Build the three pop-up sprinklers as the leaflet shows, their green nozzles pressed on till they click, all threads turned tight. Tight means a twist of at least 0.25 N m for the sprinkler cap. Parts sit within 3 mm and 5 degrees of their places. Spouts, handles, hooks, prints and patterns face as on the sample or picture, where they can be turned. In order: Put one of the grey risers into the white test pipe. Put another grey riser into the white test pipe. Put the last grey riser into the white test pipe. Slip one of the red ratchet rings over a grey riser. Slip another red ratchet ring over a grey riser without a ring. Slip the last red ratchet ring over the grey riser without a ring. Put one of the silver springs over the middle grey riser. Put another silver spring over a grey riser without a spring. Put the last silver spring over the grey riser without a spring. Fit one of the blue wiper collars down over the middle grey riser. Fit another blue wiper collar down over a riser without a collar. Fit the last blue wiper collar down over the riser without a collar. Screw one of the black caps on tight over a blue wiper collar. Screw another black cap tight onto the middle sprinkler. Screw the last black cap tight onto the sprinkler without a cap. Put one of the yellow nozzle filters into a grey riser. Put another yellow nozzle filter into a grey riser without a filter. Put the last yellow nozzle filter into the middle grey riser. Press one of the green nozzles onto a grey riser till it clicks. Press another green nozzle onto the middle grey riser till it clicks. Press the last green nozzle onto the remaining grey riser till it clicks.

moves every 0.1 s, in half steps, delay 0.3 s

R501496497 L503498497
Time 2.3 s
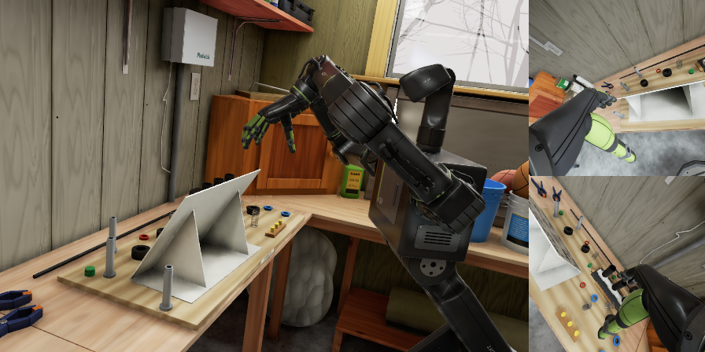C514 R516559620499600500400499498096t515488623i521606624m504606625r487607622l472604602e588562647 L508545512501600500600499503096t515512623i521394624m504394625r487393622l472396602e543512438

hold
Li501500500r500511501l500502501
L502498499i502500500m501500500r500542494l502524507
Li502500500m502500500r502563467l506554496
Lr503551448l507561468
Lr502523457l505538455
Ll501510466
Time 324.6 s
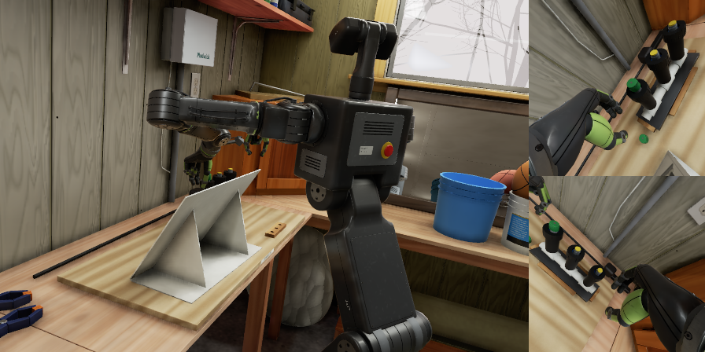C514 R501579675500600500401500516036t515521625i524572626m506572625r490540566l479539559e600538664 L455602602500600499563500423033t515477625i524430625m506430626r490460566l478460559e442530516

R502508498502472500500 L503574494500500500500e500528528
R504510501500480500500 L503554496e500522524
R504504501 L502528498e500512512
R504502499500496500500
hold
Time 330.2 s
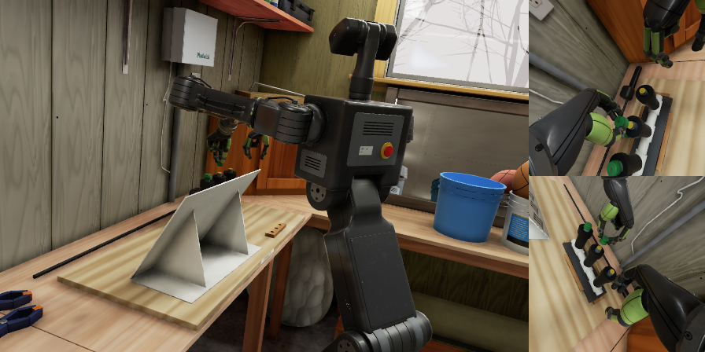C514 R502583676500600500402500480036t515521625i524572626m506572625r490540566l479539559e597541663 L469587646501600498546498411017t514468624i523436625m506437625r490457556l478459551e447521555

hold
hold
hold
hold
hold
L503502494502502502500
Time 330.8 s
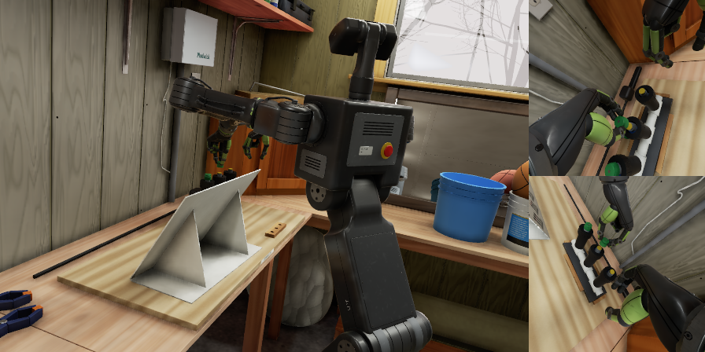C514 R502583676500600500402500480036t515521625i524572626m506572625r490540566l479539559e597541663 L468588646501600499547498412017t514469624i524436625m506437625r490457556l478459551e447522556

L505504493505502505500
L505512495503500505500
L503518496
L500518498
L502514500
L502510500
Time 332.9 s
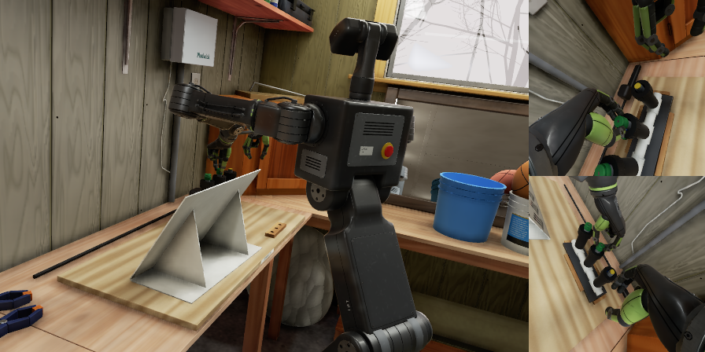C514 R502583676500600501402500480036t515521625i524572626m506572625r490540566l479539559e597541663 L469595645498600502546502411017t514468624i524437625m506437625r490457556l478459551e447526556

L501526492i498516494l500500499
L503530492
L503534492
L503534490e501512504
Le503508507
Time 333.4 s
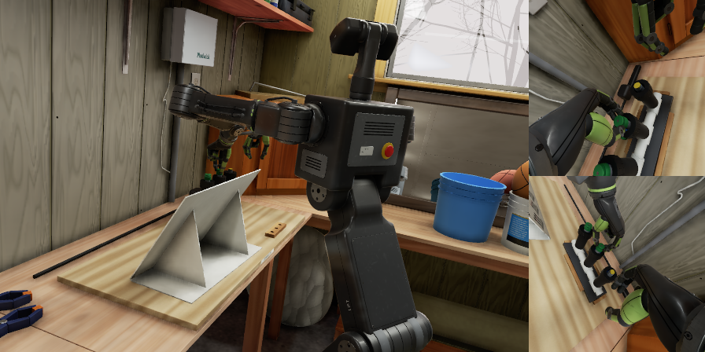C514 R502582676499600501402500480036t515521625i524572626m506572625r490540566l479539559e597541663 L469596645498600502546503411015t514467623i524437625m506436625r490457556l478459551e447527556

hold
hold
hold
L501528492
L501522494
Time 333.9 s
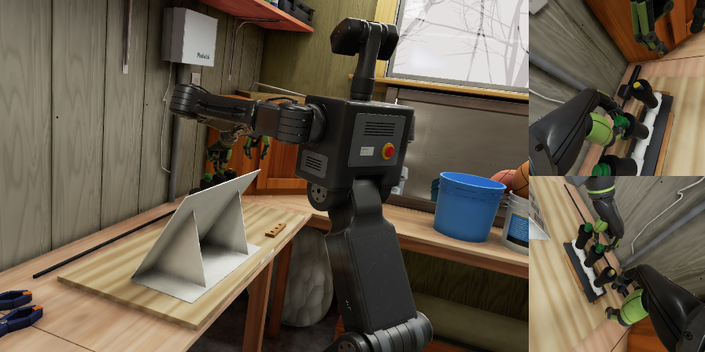C514 R502583676499600501402500480036t515521625i524572626m506572625r490540566l479539559e597542663 L469596645498600503546504411015t514467623i524437625m507436625r489458556l478459551e447527556

L501514496
L500506498t503476490i497512496m499513495
L500502498t501491498i499504499m500504499
L500498498t500501500i500499500m500499500
Lt500503500i501497500m500496500
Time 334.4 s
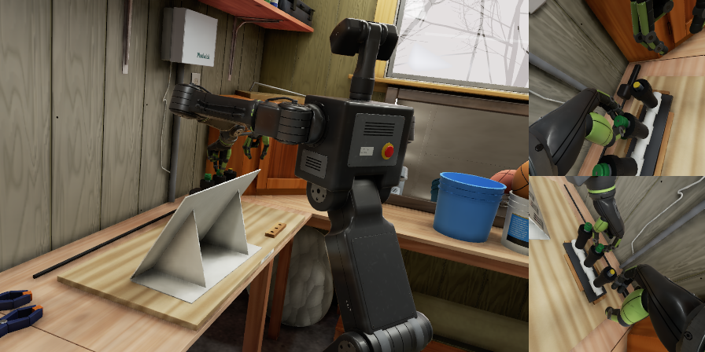C514 R502583676500600500402500480036t515521625i524572626m506572625r490540566l479539559e597542663 L469596645498600502546502411015t514467623i524437625m507436625r489458556l478459551e447526557

Lt500504500i500495500m500494500
Li500496500
Lt500502500i500498500m500499500
R504496499500502500500 L502494498t500504500i500499500m500499500r500500503l501501503
R511488506500508500500 L498476498500502500500t501504500i499499500r500501503
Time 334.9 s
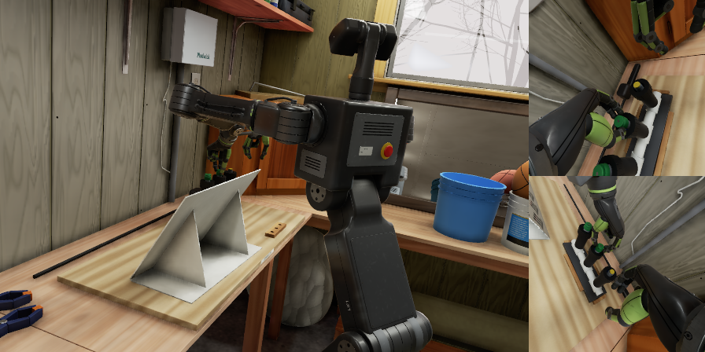C514 R501583676500600500402500480036t515521625i524572626m506572625r490540566l479539559e597541663 L469596645499600501546501411024t514471624i525433625m507432625r489458556l478459551e447526557

R522480513500516500500 L492462497500506500500i499498500r501502507l501502506
R539480524500526500500 L477478494500518500500r500500504
R550486530500532500500 L460508494498530500500r500500504l500500503
R554496532500534500500 L452526495500534500500r500500502l500500502
R552504532500534500500 L454534495500534500500r500500502e493508479
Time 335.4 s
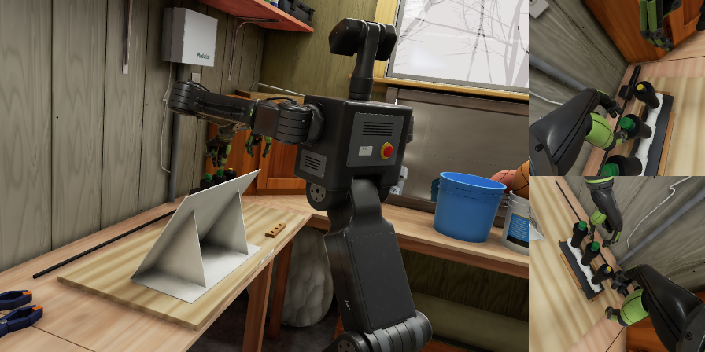C514 R505580678500600500401500489036t515521625i524572626m506572625r490540566l479539559e600540664 L467592645499600501543501410031t515476624i524430625m507430625r490459561l478461556e446524555

R542514527500528500500 L458540494500534500500r500500502l501500502
R530518517500518500500 L464542495500534500500
R515514508500510500500 L467548493500536500500r500501501
L468548495500536500500r500501501
L474548496500534500500
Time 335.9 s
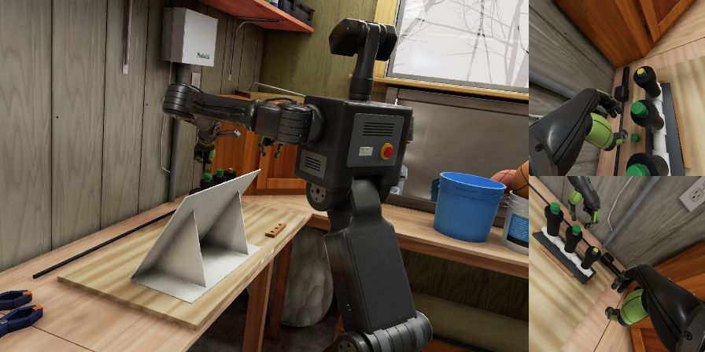C514 R517581686499600500402499518036t515521625i524572626m506572625r490540566l479539559e614540665 L455600644500600500513500401031t515476624i524430625m507430625r490459565l479461559e444526548

L481552495500534500500
L484554496500536500500
L486554496500536500500
R502498500 L490554497500536500500
L494554497500534502500
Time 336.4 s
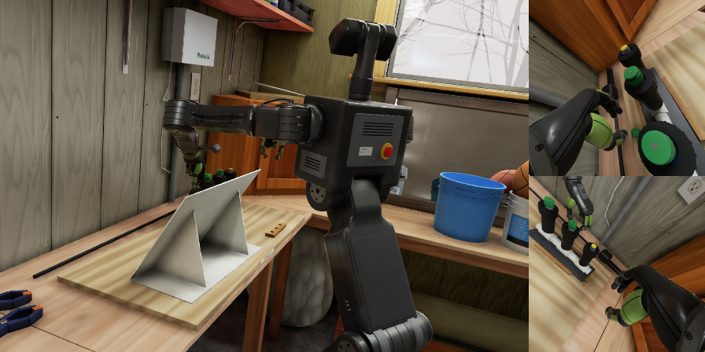C514 R518583687500600500402499521036t515521625i524572626m506572625r490540566l479539559e615540665 L448615643501600500481500402031t515476624i524430625m507430625r490460566l479460559e444537549

L498548498500528502500
L500536498500520500500
R500496498 L501518496500512500500
hold
hold
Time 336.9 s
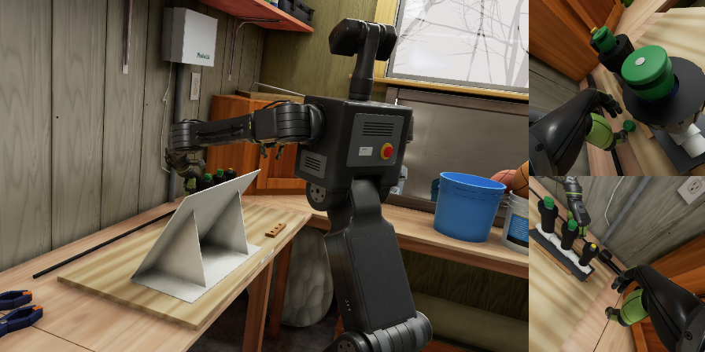C514 R518583688500600500402499520036t515521625i524572626m506572625r490540566l479539559e615540665 L445629642501600499453500412031t515476624i524430625m507430625r490460566l479460559e450552555

hold
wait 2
L502504500
L502512500
L502518498
L502518498
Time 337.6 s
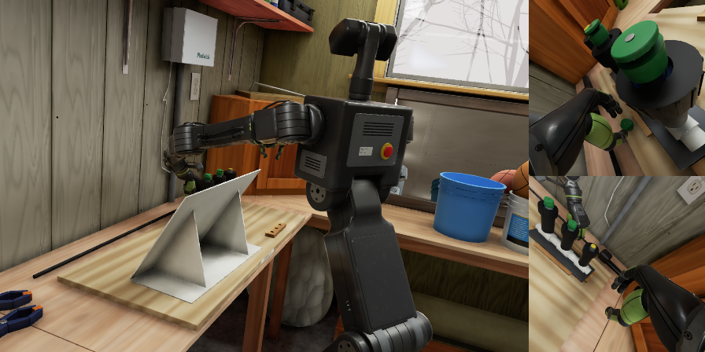C514 R518583688500600500402499520036t515521625i524572626m506572625r490540566l479539559e615540665 L445631642501600499450500413031t515476624i524430625m507430625r490460566l479460559e451554557

L500516498
L502512498
R502498498 L502506498
hold
hold
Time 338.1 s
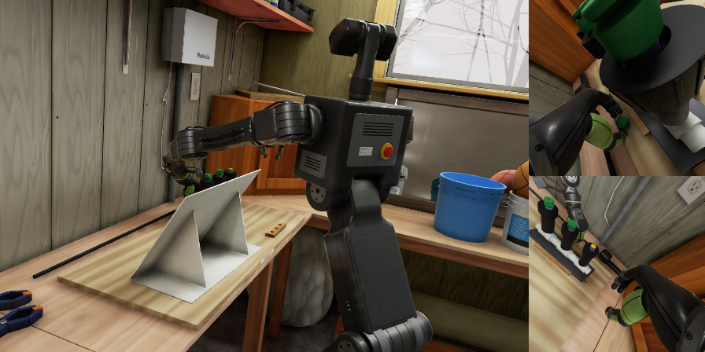C514 R518583688500600500402499520036t515521625i524572626m506572625r490540566l479539559e615540665 L445636642501600499450500413031t515476624i524430625m507430625r490460566l479460559e453557558

Lt500496500i500504500m499505500
Lt500490500i500510500m499511500
Lt500490500i500510500m500511500
Lt500499500i500499500m500501500
Lt501495498i499500499m500500498r500500499l500500499
Lt501489496i499503498m500503497r500500497l500500497
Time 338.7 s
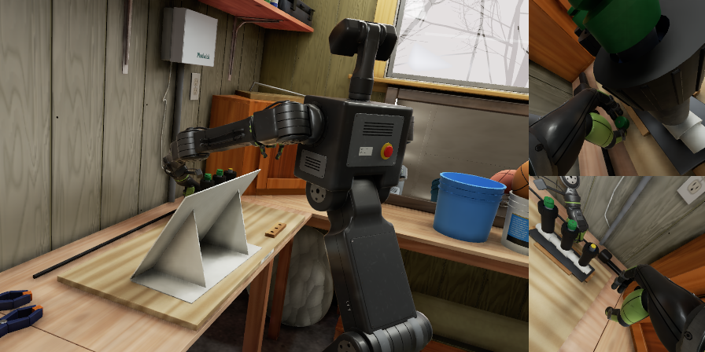C514 R518583688500600500402499520036t515521625i524572626m506572625r490540566l479539559e615540665 L445637642501600499450500413019t515471624i524436625m506437625r490460566l479460559e454558559

Lt501492498i499503499m500503498
Li500504499m500504499r500500497
Lr500500497l501499498
Ll501499498
Lr500500497l501499498
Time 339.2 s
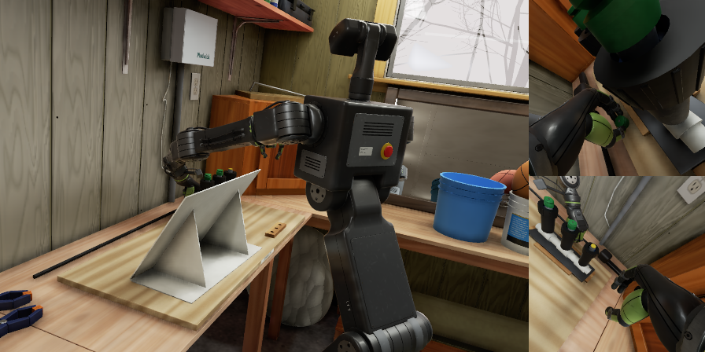C514 R518583688500600500402499521036t515521625i524572626m506572625r490540566l479539559e615540665 L445637642501600499450500413018t515469623i523435625m506437624r490460563l479460557e454558559

L502492498l500500498
L502474498r500499497l500500498e494480501
L500450500500498500500
L501424504500486500500r500499498l500499498
L507408505500476500500
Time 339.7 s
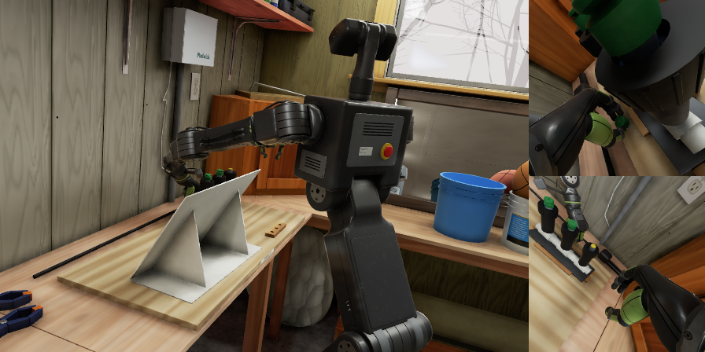C514 R518583688500600500402499520036t515521625i524572626m506572625r490540566l479539559e615540665 L445636642501600499450500413018t515469624i524436625m506437625r490460559l479459554e453558559

L515400508500470500500t500492498i499504499m500504499r500499499
L520402513500468500500t501491497i499505499m500505498e481424489
R502498498 L528406518500466500500t501489497i499506499m500506498r499499499
L535408523500466500500r499499499
L546416531500466500500t501489497
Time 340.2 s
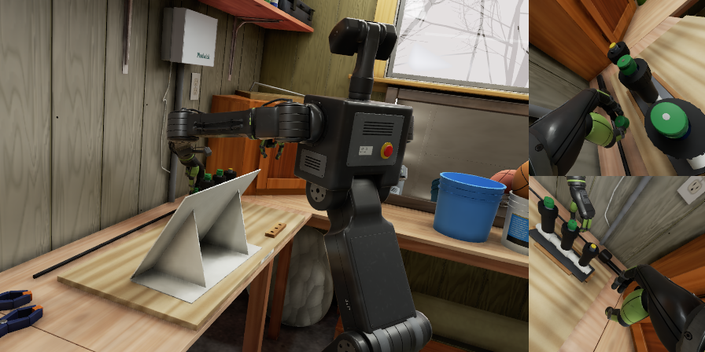C514 R518583687500600500402500520036t515521625i524572626m506572625r490540566l479539559e615540665 L447614644501600499466500406017t515469623i524436625m506437625r490458557l478459552e447544553

L553424536498466498500l500500499
L562436542498466498500i499506498
L569448549500466500500e533448560
L575464552500466500500e542456569
L575480552500468500500
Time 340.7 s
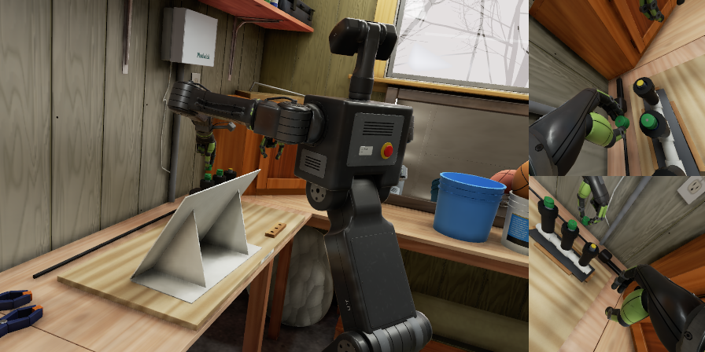C514 R518583688500600500402500520036t515521625i524572626m506572625r490540566l479539559e615540665 L458592653501600499497499400017t515469623i524436625m507437625r490458556l478458551e446524555

L562498544500472500500
L544514531502480498500
L522512513502490498500
L506502501
hold
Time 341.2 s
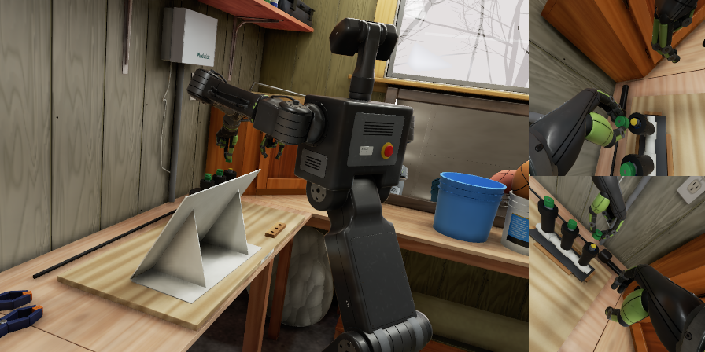C514 R518583688499600500402499520036t515521625i524572626m506572625r490540566l479539559e615540665 L476587666500600499525499403017t515469623i524436625m507438625r490458556l478458551e457515572

L501498496500500500500
hold
L501500496502500502500
L499504494
L499512494
